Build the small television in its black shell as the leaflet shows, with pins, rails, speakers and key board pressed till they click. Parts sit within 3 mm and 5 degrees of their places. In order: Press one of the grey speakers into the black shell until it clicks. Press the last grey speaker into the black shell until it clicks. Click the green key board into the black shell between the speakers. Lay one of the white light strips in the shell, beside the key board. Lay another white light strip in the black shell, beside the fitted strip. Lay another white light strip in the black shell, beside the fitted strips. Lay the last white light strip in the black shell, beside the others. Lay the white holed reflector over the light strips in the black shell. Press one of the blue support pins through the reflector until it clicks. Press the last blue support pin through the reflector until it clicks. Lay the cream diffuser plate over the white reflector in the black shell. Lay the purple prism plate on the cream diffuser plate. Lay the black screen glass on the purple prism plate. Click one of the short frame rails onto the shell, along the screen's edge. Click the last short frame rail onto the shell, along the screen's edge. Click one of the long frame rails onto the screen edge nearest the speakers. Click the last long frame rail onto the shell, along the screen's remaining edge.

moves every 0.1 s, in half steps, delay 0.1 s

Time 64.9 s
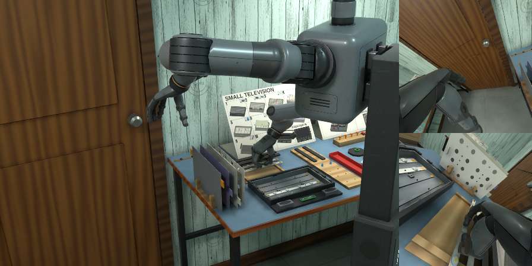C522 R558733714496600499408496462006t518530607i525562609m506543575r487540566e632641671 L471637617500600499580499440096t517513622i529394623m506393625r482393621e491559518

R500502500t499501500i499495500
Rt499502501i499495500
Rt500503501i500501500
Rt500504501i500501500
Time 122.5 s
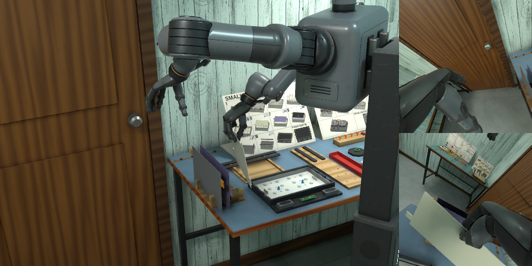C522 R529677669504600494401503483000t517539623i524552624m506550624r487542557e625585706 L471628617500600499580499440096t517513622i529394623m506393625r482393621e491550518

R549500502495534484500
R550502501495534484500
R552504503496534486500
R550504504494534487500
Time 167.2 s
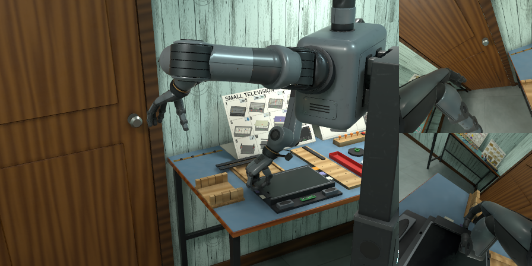C522 R546726656507600505402507481004t517531609i525558609m506545564r486543556e603607701 L471640617500600499580499440096t517513622i529394623m506393625r482393621e491563518

R500524500i499480486
R502528499
R500530500
R500534500t504525488
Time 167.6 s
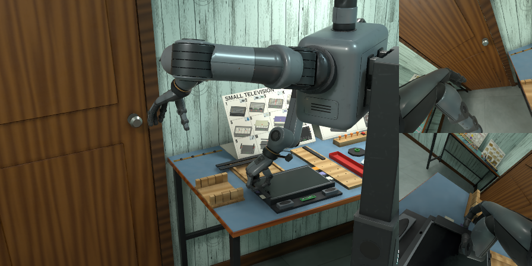C522 R546727656506600505402507481005t517530607i525558608m506545564r486543556e603608700 L472640617500600499580500440096t517513622i529394623m506393625r482393621e491563518

hold
hold
R500524500
R502514499
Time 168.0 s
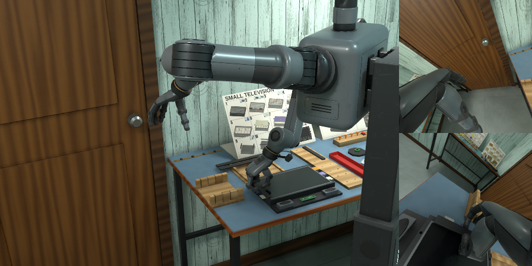C522 R546727656506600505402507481006t516529607i525558607m506545564r486543556e603608700 L472640617500600499580500440096t517513622i529394623m506393625r482393621e491563518

R502506499e496500498
R502502499
R502500499
hold
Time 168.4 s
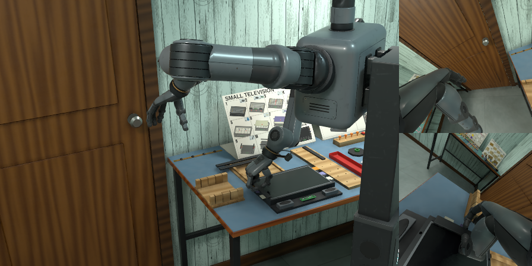C522 R546727656507600505402508481005t517530608i525558609m506545564r486543556e602607700 L471640617500600499580499440096t517513622i529394623m506393625r482393621e491562518

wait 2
Rt503519490i499484489
Rt501507497i500494497
Rt500499500i500501500
Rt500498500
R500502500t500498500i500503500
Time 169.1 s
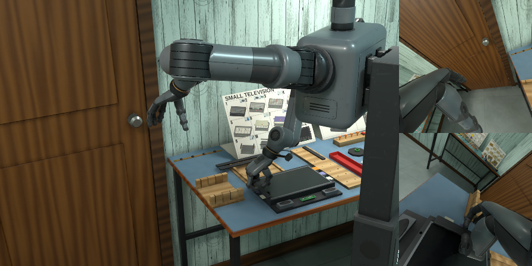C522 R546727656507600505402507481005t516530608i525558609m506545564r486543556e602607700 L471640617500600499580499440096t517513622i529394623m506393625r482393621e491562518

Rt500497500i500503500
Rt500496500i500504500
Rt500498500i500504500m500499503r500499503
Rt500501500m500500506r500498506
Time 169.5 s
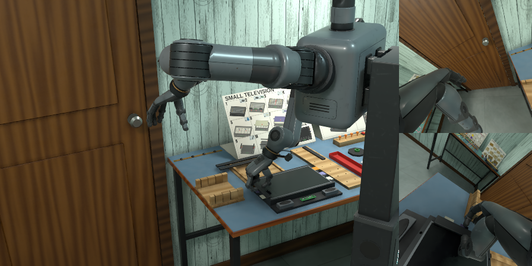C522 R546727656507600505402507481011t516526608i525563609m506545564r486543557e602607700 L471640617500600499580499440096t517513622i529394623m506393625r482393621e491562518

Rt501502499m500500506r500497507
R501496502m500500506r500499506
R507478507m500500505
R516462518t500501500r500500502
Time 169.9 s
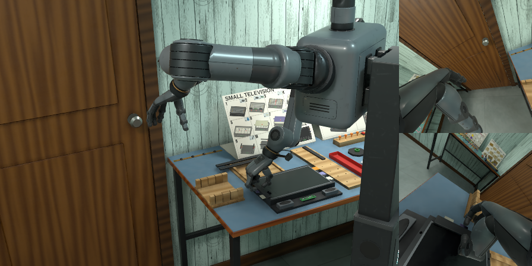C522 R546725657507600505402507481010t517528607i526564609m506544572r487541565e603605701 L471640617500600499580499440096t517513622i529394623m506393625r482393621e491562518

R538464542m500500502r500500502
R560476566498500501500e588470523
R571486578498500504500e611480515
R570490577m500500501
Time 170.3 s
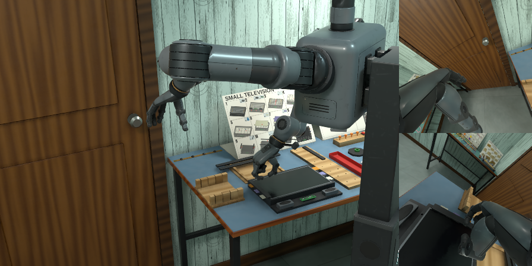C522 R557719669505600505402506481009t517528608i526564609m506544574r487541567e620599706 L471641617500600499580499440096t517513622i529394623m506393625r482393621e491562518

R556496562498500501500
R539498544
R529500531498498501500
R526500531
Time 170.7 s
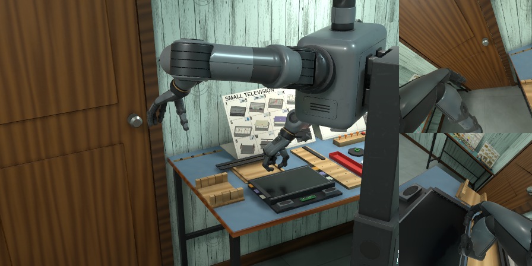C522 R566718680504600504402504480009t517529608i526564609m506544575r487541567e640601703 L471640617500600499580499440096t517513622i529394623m506393625r482393621e491562518

R533500538
R541498550
R550500561
R557500568499500503500
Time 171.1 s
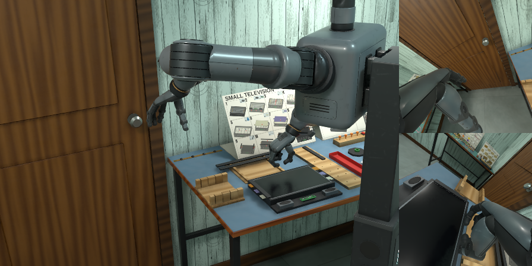C522 R574718689504600503402505480009t517529608i526564609m506544575r487541567e655606696 L471640617500600499580499440096t517513622i529394623m506393625r482393621e491562518

R562502577500500504500
R568504582
R568506582499500503500
R569508584499500503500
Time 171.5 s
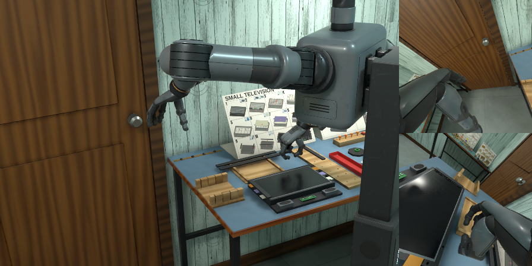C522 R590719708502600503402503479009t517529608i526564609m506544575r487541567e668610685 L471640617500600499580499440096t517513622i529394623m506393625r482393621e491562518

R571510583499500503500
R571510583
R568512582499500503500
R567516581
